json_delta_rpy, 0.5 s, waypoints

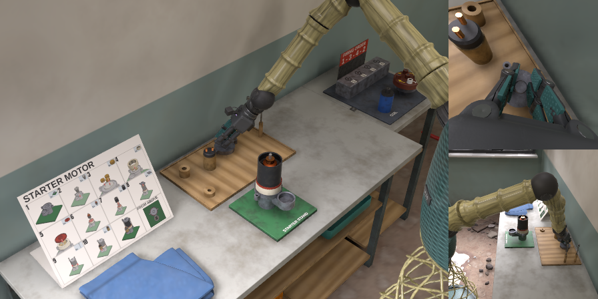R 789 -521 58, 61 3 -79, 4 -100 0, 25. Camera 689 1177 1358, 4 -78 -62, -100 -5 0

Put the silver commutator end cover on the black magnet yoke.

{"arm": {"position": {"x": -0.7, "y": 0.3, "z": 19.2}, "rotation": {"roll": -0.1, "pitch": 0.0, "yaw": 0.0}, "grip": 0.12}}
